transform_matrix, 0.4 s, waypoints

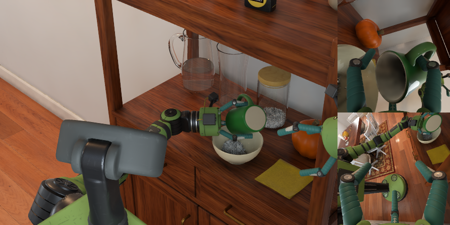R 494 -70 333, -14 81 -57, 98 18 0, 102. L 721 224 133, 64 -77 5, 14 18 97, 90. Camera -323 -576 1080, 55 61 -57, 72 -69 -4
right matrix: -0.104 0.984 -0.144 0.494 0.556 0.178 0.812 -0.070 0.824 0.005 -0.566 0.333; gripper: 0.102
left matrix: 0.760 0.137 0.636 0.721 0.612 0.181 -0.770 0.224 -0.220 0.974 0.054 0.133; gripper: 0.090

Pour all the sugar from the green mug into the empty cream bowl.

right matrix: -0.105 0.984 -0.144 0.494 0.556 0.178 0.812 -0.071 0.825 0.005 -0.566 0.334
left matrix: 0.761 0.144 0.633 0.721 0.604 0.201 -0.771 0.224 -0.238 0.969 0.066 0.136; gripper: 0.081
